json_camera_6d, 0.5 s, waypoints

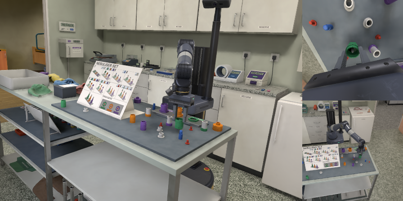R 136 85 1101, -5 97 25, -83 -18 52, 39. Base. Camera 421, 6 -97 -25
{"arm": {"position": [0.136, 0.085, 1.101], "rotation": [-0.552, 0.178, -0.815, -0.832, -0.182, 0.524], "gripper": 0.039}, "base": [0.000, 0.000, 0.000]}

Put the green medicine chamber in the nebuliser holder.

{"arm": {"position": [0.173, 0.050, 1.141], "rotation": [-0.320, 0.218, -0.922, -0.946, -0.132, 0.297], "gripper": 0.028}, "base": [0.000, 0.000, 0.000]}
